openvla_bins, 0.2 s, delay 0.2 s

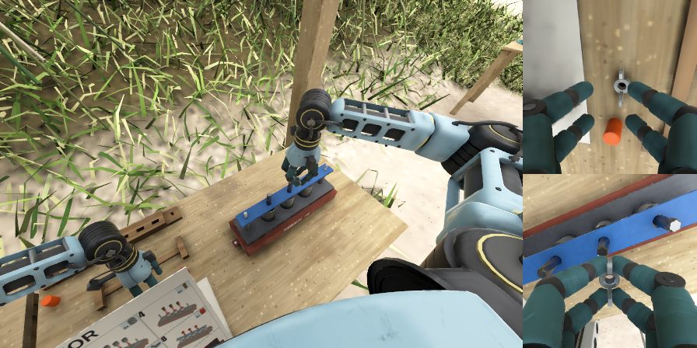R 106 10 560, -1 64 77, 97 -18 16, 0, tips 18 -7 130, 19 7 131, -19 7 131, -19 -7 131. L -305 307 537, 10 75 65, -53 -51 68, 31, tips 19 24 131, 19 -23 131, -19 -24 131, -19 24 131. Base. Camera 675, 0 -64 -77

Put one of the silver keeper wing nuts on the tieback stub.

162 114 145 127 125 125 0 128 128 128 128 128 128 128 128 128 128 128 128 128 128 128 128 128 128 71 128 128 128 128 128 128 128 128 128 128 128 128 128 128 128
